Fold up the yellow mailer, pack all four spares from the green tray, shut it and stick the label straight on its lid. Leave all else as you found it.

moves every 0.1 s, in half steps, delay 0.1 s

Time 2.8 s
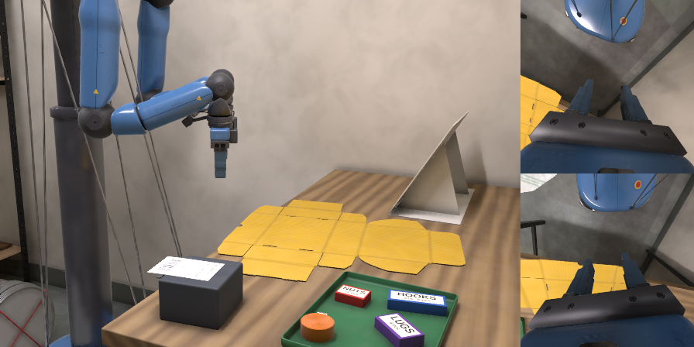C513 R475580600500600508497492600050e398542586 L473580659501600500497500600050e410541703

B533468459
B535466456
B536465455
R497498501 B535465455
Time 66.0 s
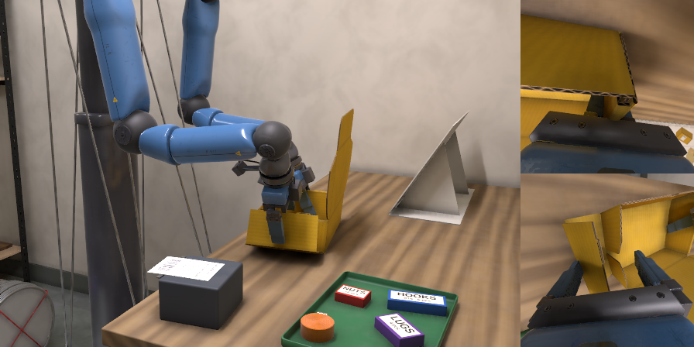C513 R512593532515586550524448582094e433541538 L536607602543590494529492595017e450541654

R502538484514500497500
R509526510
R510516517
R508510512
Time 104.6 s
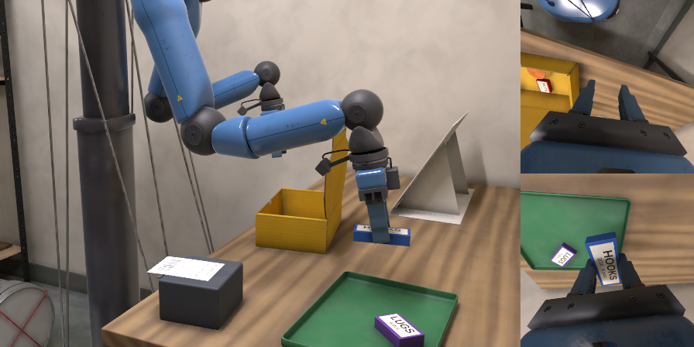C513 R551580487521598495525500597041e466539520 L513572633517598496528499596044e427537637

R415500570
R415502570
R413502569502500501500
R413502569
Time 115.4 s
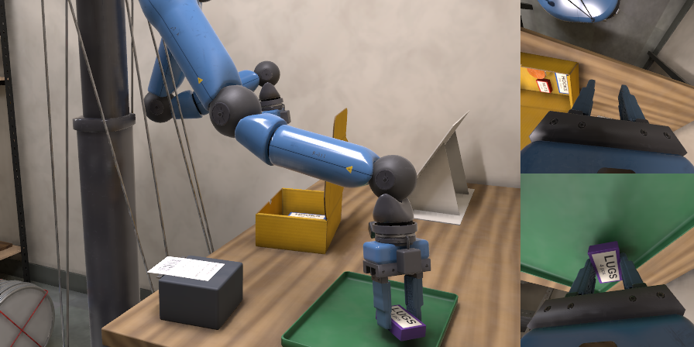C513 R557600446507598480595500532044e488525500 L513572633517598496528499596044e427537637

R491404512502498501500
R480426529502492501500
R469450546500488500500
R457474567500484500500
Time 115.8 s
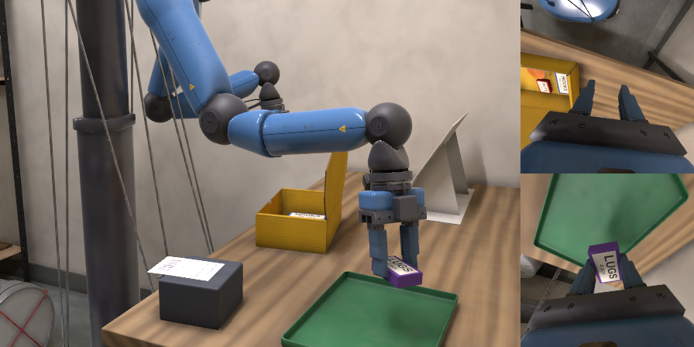C513 R552581452508598480593500537044e480531506 L513572633517598496528499596044e427537637

R446490582500480500500
R439500590500478500500
R439500590502476501500
R439500590501476503500
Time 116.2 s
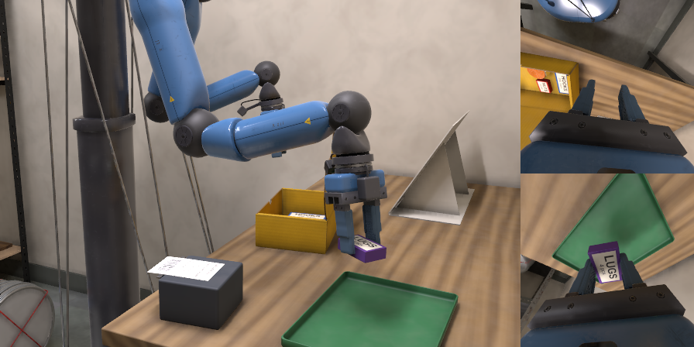C513 R540580471511598482585500552044e464539518 L513572633517598496528499596044e427537637

R439502590499478502500
R441502591500478500500
R441502591502476501500
R439502590502478501500
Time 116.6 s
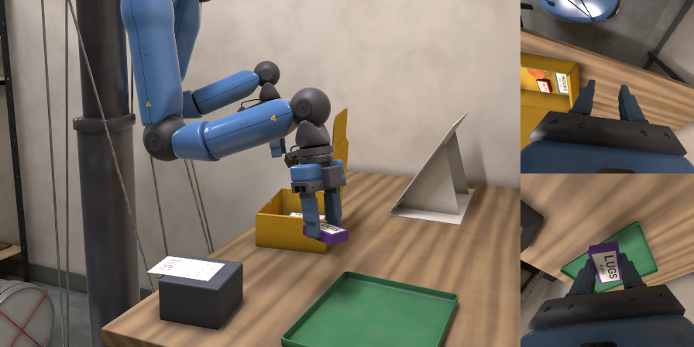C513 R527580491514598484575500566044e446542528 L513572633517598496528499596044e427537637

R439502590500478500500
R441500589500476500500
R446500588502476501500
R456502590502478501500
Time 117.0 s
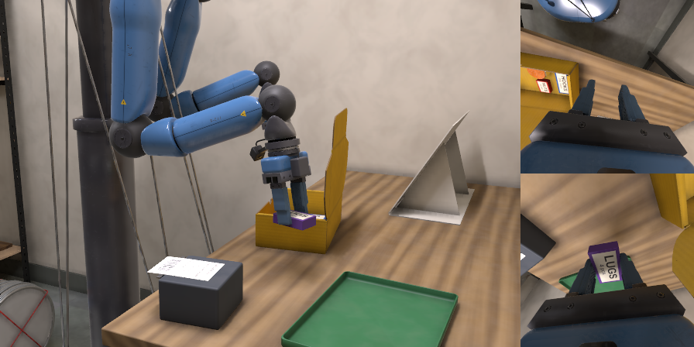C513 R514580511517598487562500578044e428541532 L513572633517598496528499596044e427537637

R470502592502478501500
R489502593502476501500
R506502595502474501500
R525502596500474500500
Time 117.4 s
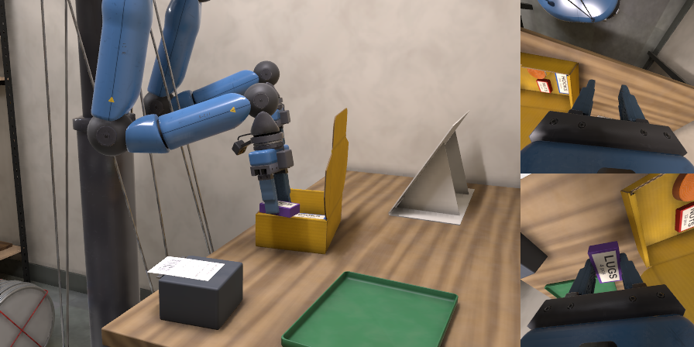C513 R511581531518598490547500588044e422540527 L513572633517598496528499596044e427537637

R540504595500476500500
R547508594502476501500
R544516586502476501500
R529546557502484501500
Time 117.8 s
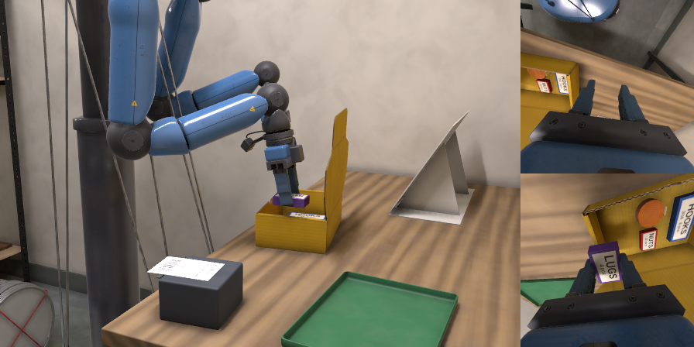C513 R520583551520598493530501595044e435542527 L513572633517598496528499596044e427537637

R514578525
R504592506
R500590500
R500570500
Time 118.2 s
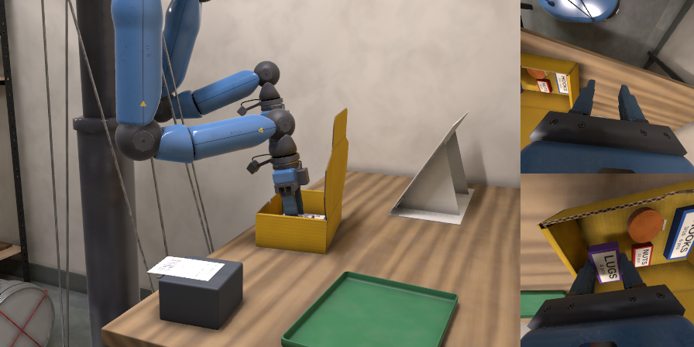C513 R521602554519598494528501596044e436542527 L513572633517598496528499596044e427537637

R500544500
R499520502
R499506502
R500500500
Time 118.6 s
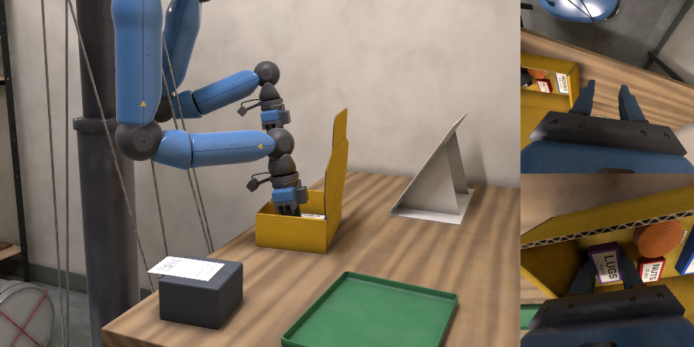C513 R521608554520598494528500596044e436542527 L513572633517598496528499596044e427537637

hold
R500500500500500500509
hold
hold
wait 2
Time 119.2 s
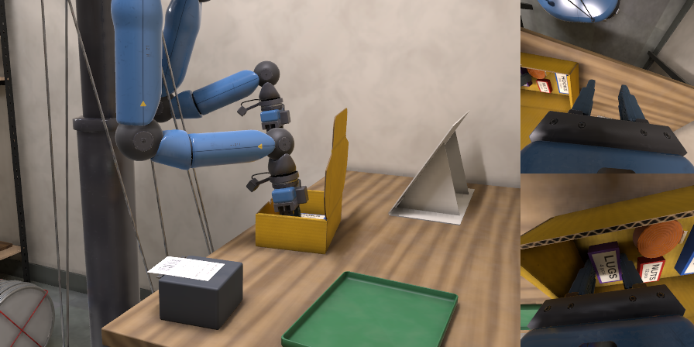C513 R521608554520598494528500596052e436542527 L513572633517598496528499596044e427537637

hold
R500492500
R500456500
R500418500
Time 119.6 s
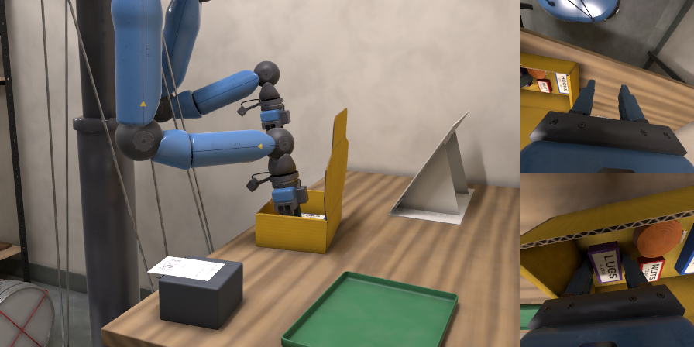C513 R521606554520598494528500596053e436542527 L513572633517598496528499596044e427537637

R500402500
R496404499500498500497
R488422493497490501500
R478444485496482500500
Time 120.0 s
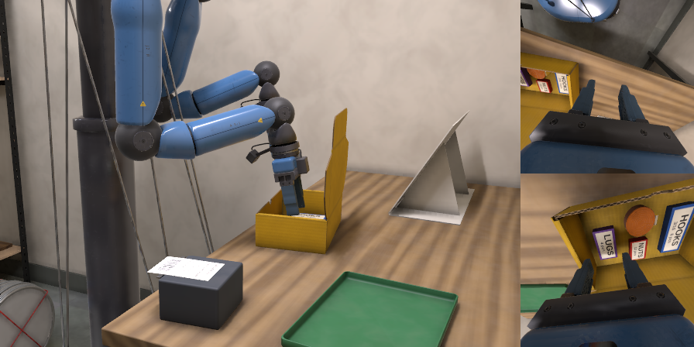C513 R521585554520598495526500597053e436542527 L513572633517598496528499596044e427537637

R466466478495476502500
R457482472492470503497
R455488472493466502500
R457492472493468502497
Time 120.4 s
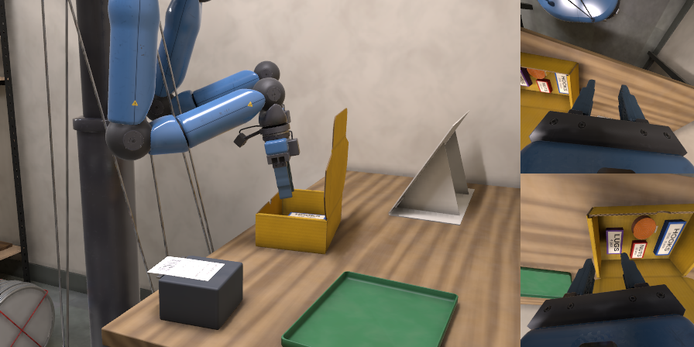C513 R513578549520598494506505600048e427541524 L513572633517598496528499596044e427537637

R474496483495480502500
R493498495
R500500500500500500500
hold
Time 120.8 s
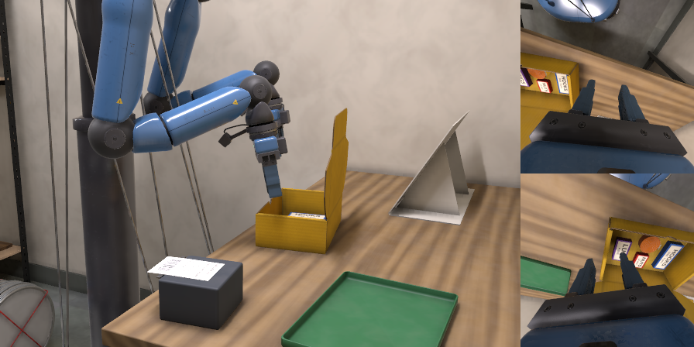C513 R508577546520598494493507599045e424540523 L513572633517598496528499596044e427537637

hold
B499500500
B493502497
B480505493
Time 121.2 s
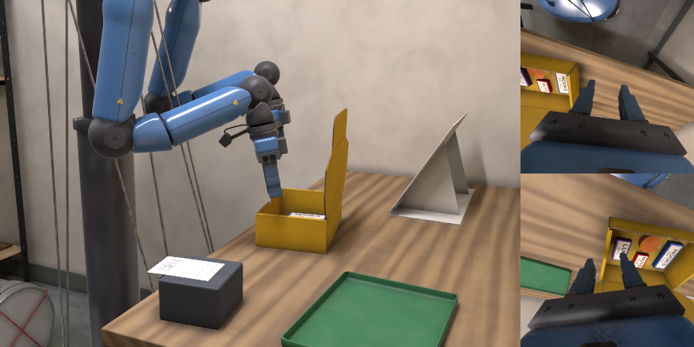C513 R508578546520598494493507600045e423540523 L513572633517598496528499596044e426537637

B466509489
L490496505498500499500 B455512485
L487496506 B447515482
B444516481
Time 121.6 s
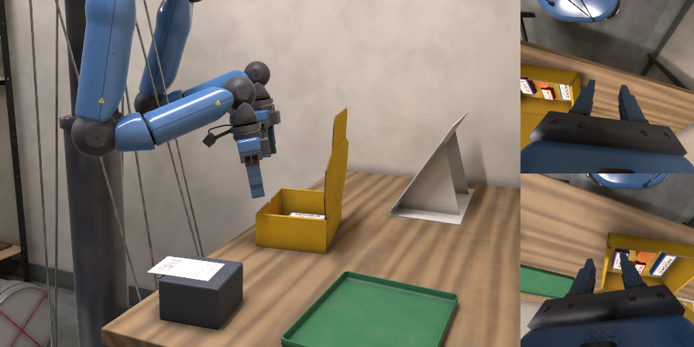C513 R492578549519598494497507600045e402540531 L500572636516599495531500595044e411537645

B445515481
R504500500 B450514483
B459512486
B470509489
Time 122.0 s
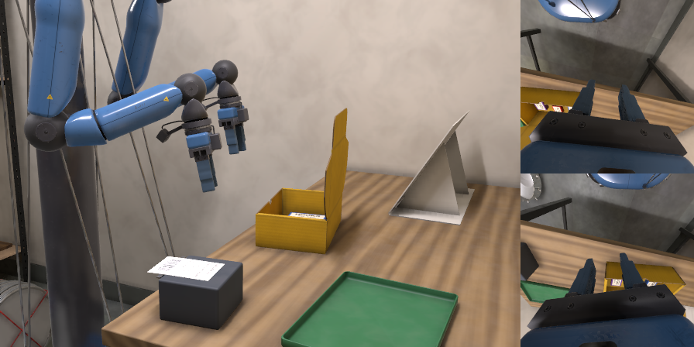C513 R465577557520598492503507600045e378540543 L479572643517598493537500593044e392537656

B483504493
hold
hold
hold
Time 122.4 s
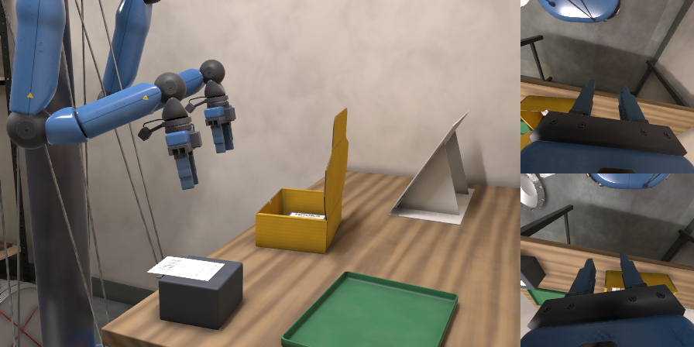C513 R458577559520598492505508600045e373540545 L473572645517598493538500592044e389537658

hold
hold
hold
B500500500
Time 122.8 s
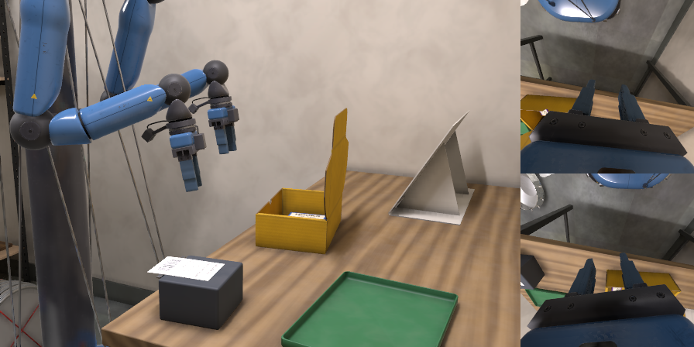C513 R460577558519598492505507600045e373540545 L475572644516598493538500592044e389537658

hold
hold
hold
hold
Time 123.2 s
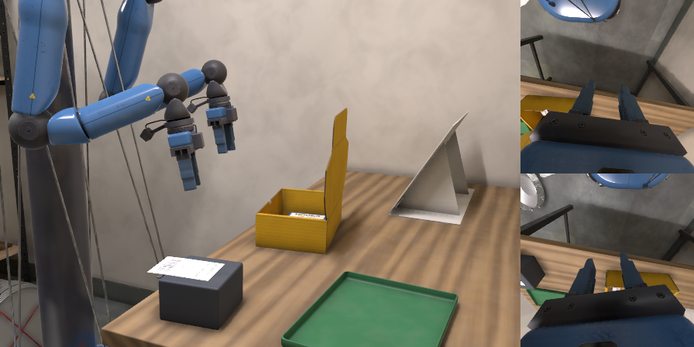C513 R460577558519598492505507600045e374540545 L475572644516598493538500592044e389537658

R521490491498486499500 L524494492495516496500
R543482478497472497500 L552490484492530493500
R551480473497468497500 L563488477490534492500
R554480472496468499500 L565488476490536492500
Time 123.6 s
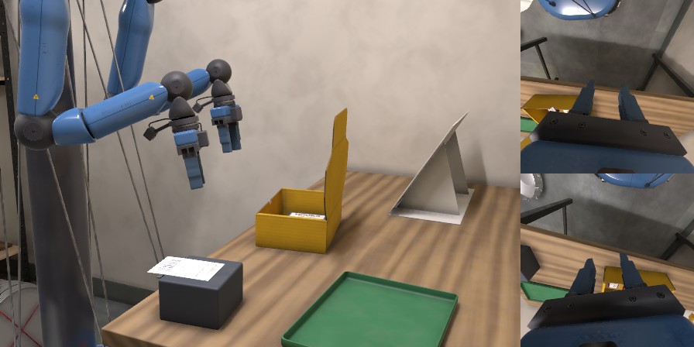C513 R466575555522597494491509599045e379541548 L482570642518597487551502586044e398540655

R553480474496468499500 L563490477490536492500
R551480475497468497500 L560488479490534492500
R549480474497468497500 L557486480490534492500
R549480474496468499500 L557488480490534492500
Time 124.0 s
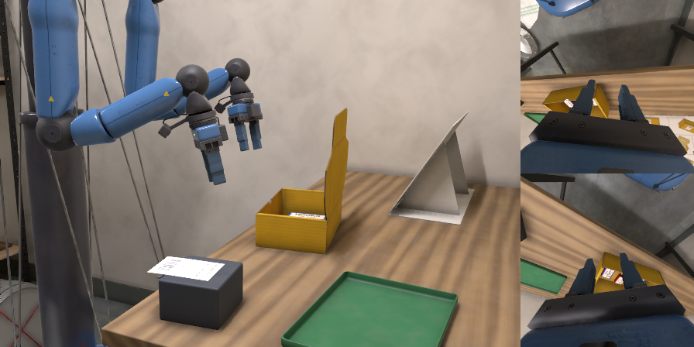C513 R478571549524597497467511594045e390542549 L496568637519595475573504568044e413542654

R551480475496468499500 L558488478490534492500
R551480475497468497500 L560488479490534492500
R551480475497468497500 L559488480490534492500
R551480475497468497500 L557488480490536492500
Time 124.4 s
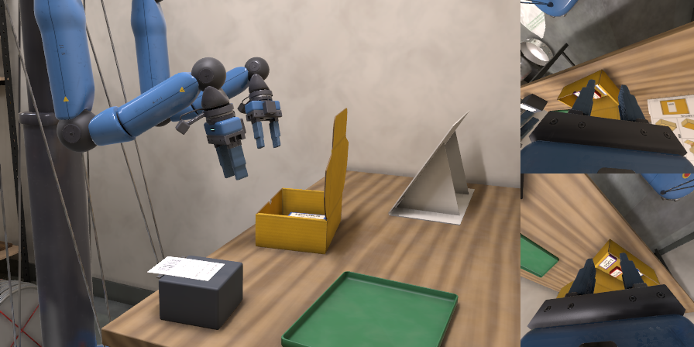C513 R488567544526597501447513584045e399542549 L508566632516592464587504549044e424542654

R549478474497468497500 L557488480490536492500
R549478474497468497500 L557486480490534492500
R549480474496468499500 L556486479490534492500
R549480474496468499500 L556488479490534492500
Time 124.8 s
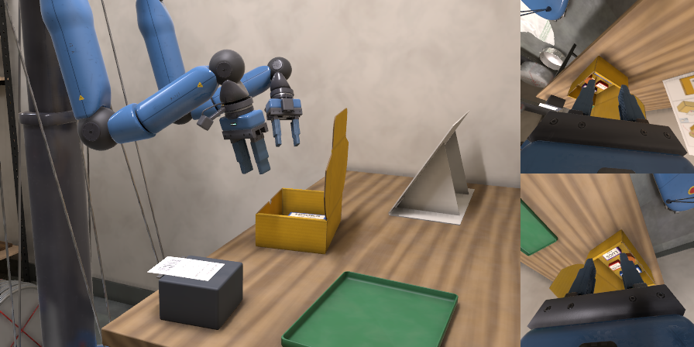C513 R500562538527596506426517566045e415540545 L522563627509588453598500520044e444539654

R549480474497468497500 L557488480490534492500
R548480476497470497500 L557488482490534492500
R548480476497470497500 L555486481490534492500
R551480475498468499500 L557486482492532493500
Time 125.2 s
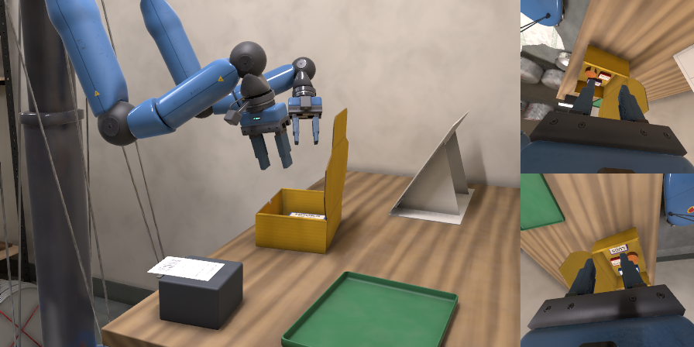C513 R511557532527596511413519545045e427535541 L535560623500583445600495493044e460533654

R555482474499472502500 L562488479493528495500
R560486474500478504500 L569492478496524500500
R565492476502488512500 L573496477500514506500
R566496479504498517500 L573500477502504512500
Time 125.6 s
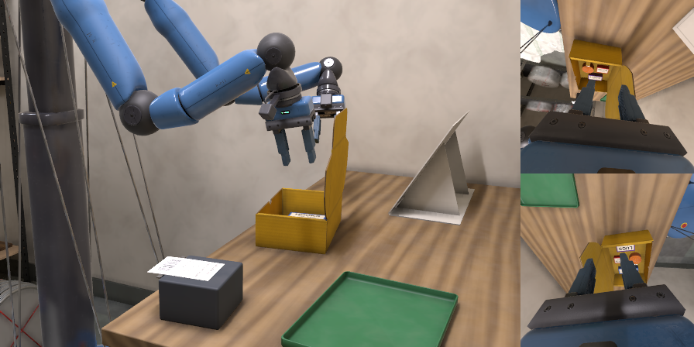C513 R524554526521597515405516527045e443526536 L549558618489581442596493473044e479520653

R551498486503500514500 L554502483503498510500
R524498492502500507500 L526500493502498505500
R504498500 L506500500
L497496501
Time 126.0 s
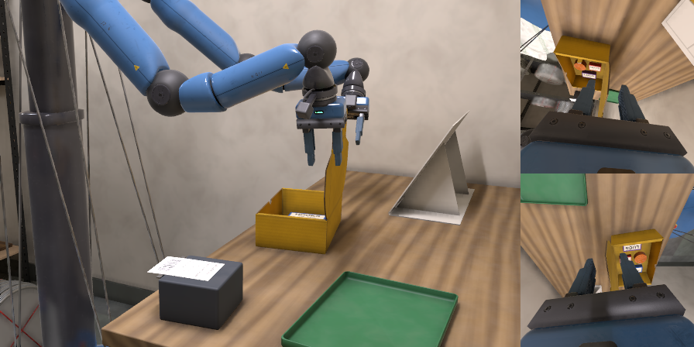C513 R534554523512598518404507527045e452519533 L560559615484581443596500472044e489511651

hold
hold
hold
hold
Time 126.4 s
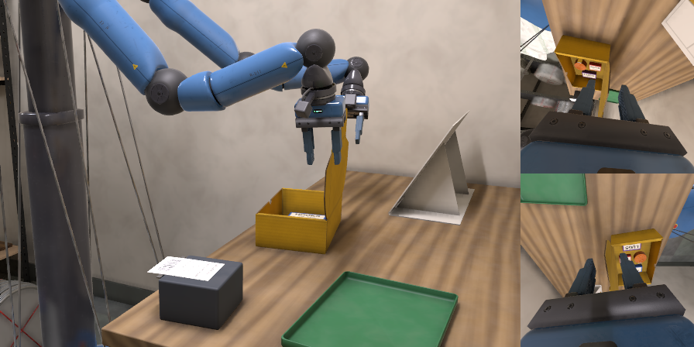C513 R533554524513598518404508527045e452519533 L559558615484581443596499473044e489511651

hold
R500498500 L500500500
R500498500
hold
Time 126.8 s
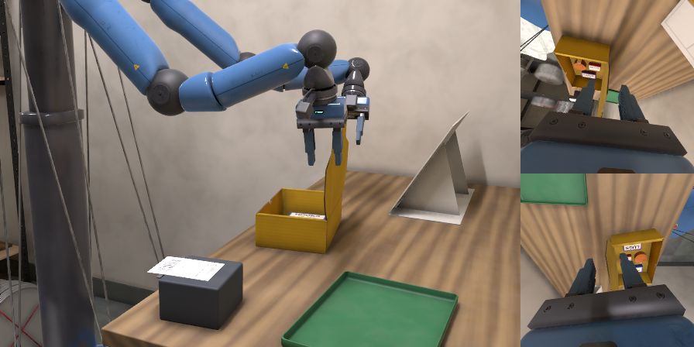C513 R534554524513598518404508527045e452519533 L560559615484581443596500473044e489511651

hold
R500502500 L499504497
R500518511502500505500 L493524484
R502534522503500508500 L488546470
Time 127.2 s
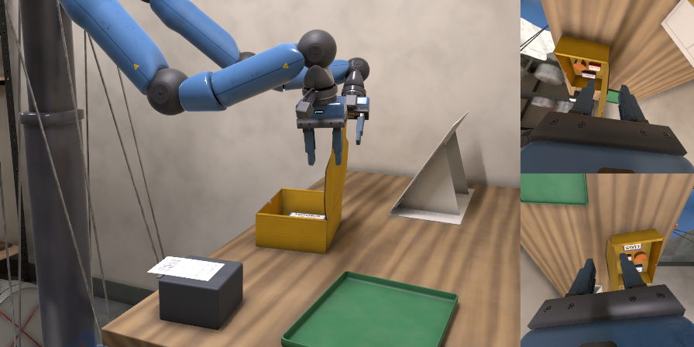C513 R534554524513598518404508527045e452519533 L559559615484581443596500473044e489511651

R503538525503500508500 L485554462
R504536523502500507500 L486550464
R501522513500500504500 L491532479
hold
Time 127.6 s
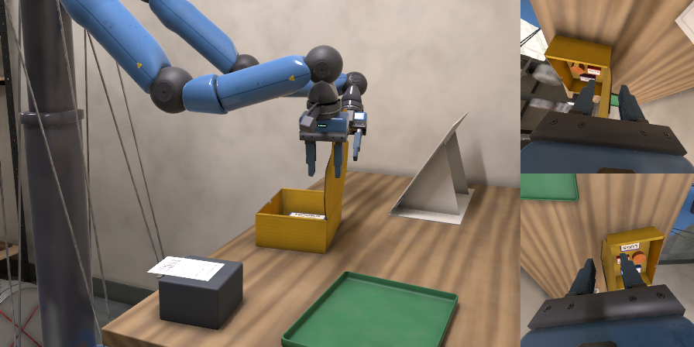C513 R534563529506598520404501527045e454518535 L556571607484581443596500472044e487513647

R499498502
R497498501500500500460 L499498502500500500460
R498498499500500500460 L499498502500500500460
R500500500500500500460 L500498500500500500460
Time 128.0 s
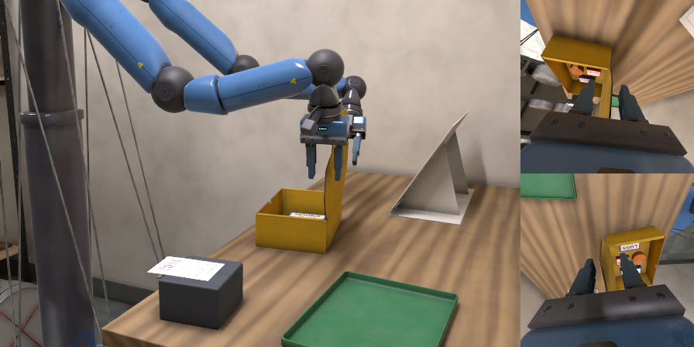C513 R534563529506598520404500527045e454518535 L556571606484581443596500472044e487513647

hold
L500500500500500500463
R500498500500500500470
hold
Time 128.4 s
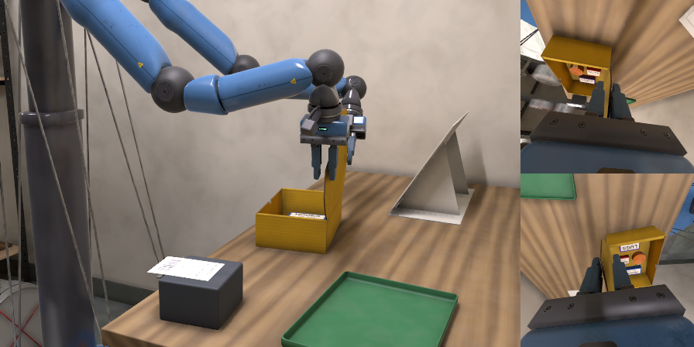C513 R534563529506598520404500527008e454518535 L556571606484581443596500473007e487513647

hold
R497498501500502500500 L497500501500498500500
R493498502500516500500 L491500501500484500500
R488498504500530500500 L486500503502470501500
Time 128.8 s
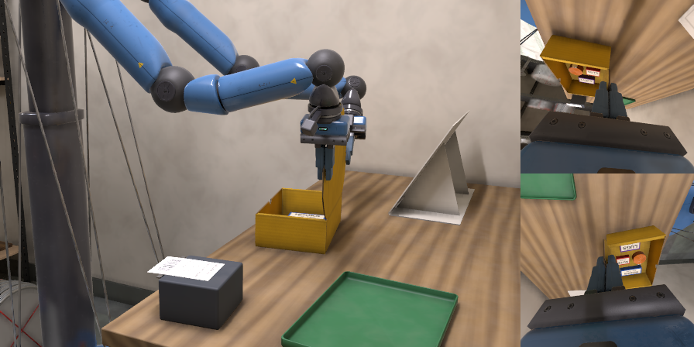C513 R534563529506598520405500530006e453519536 L556571606486581443597499475006e484516648

R487498506500536500500 L482500502500466500500
R487498506500536500500 L482500502500464500500
R489498506500536500500 L483500500500464500500
R488500508500536500500 L484500498502464501500
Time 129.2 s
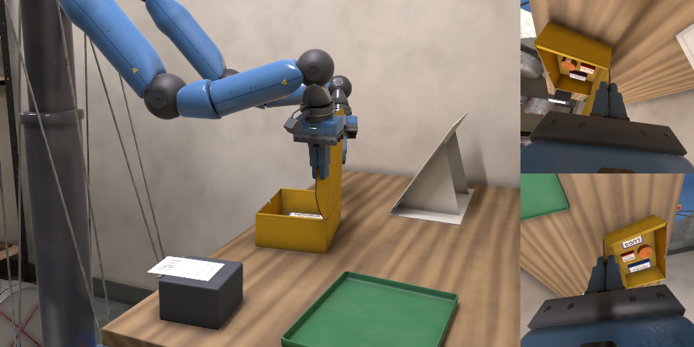C513 R531563530512598517416501554006e448523537 L553571607501580441600500502006e471527649

R490498509500536500500 L484500498502464501500
R489498511500536500500 L483500495500464500500
R489498511500536500500 L483500493501464498500
R491498512500536500500 L483500493503466499500
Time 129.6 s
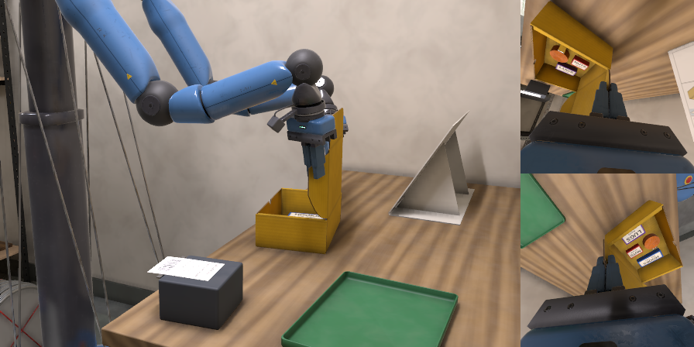C513 R529563532516598513434501575006e443527540 L549571606517580443596500530006e459534649

R493498512500536500500 L485498494500466500500
R493498512502536501500 L486500492500464500500
R493500512502536501500 L487500490500464500500
R495498513500536500500 L487500490500464500500
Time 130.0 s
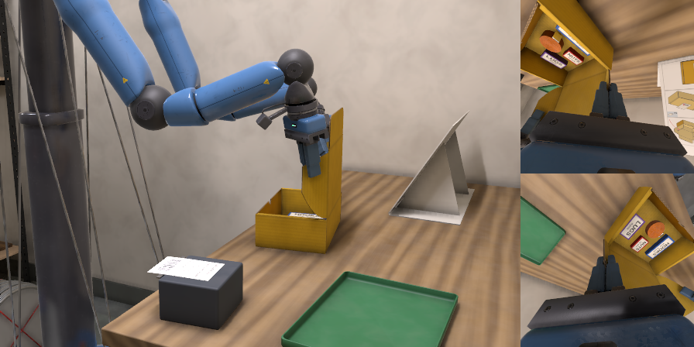C513 R528563535519598509457500590006e440529542 L546571605532581450584500555006e448538648

R497498514500536500500 L487500489500466500500
R497498514500536500500 L489498489500466500500
R497498514500536500500 L489500489500464500500
R499500514500536500500 L490500487500464500500
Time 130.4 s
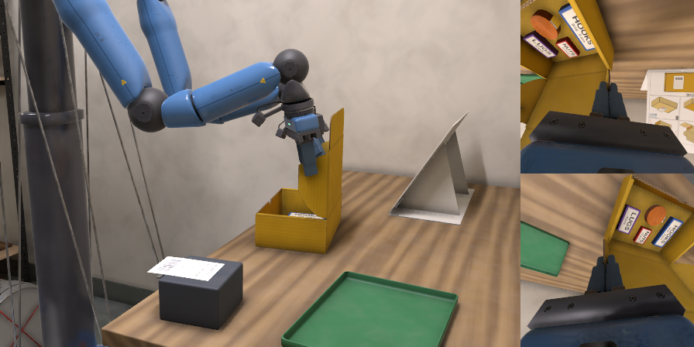C513 R527563537521598503484501599006e439530545 L544571603545581461566500575006e441540647

R499500514500534500500 L491500486500466500500
R499498514502534501500 L493500486500466500500
R501498513502536501500 L493500486500464500500
R503498514500536500500 L493500486500464500500
